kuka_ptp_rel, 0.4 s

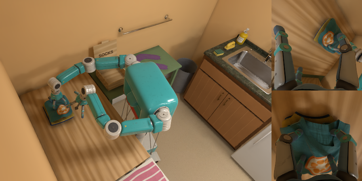R joints 77 36 -65 49 -98 84 59, 624 -253 71, 4 2 -100, -85 53 -2, 96, tips 0 -55 123, 54 0 123, 0 54 123, -54 0 123. L joints 92 16 -61 81 -108 85 86, 495 -86 212, 31 -23 -92, 95 11 29, 126, tips 0 73 123, 94 0 110, 0 -73 123, -96 0 108. Torso joints 398. Base. Camera 586 755 1374, -35 -56 -76, -92 38 14

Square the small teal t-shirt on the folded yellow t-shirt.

R: PTP_REL {A1 -0.35, A2 -0.78, A3 -0.20, A4 -1.25, A5 -0.19, A6 -0.73, A7 -0.58}
R: GRIP(96.3)
L: PTP_REL {A1 0.00, A2 -0.02, A3 0.00, A4 -0.10, A5 0.01, A6 -0.02, A7 -0.07}
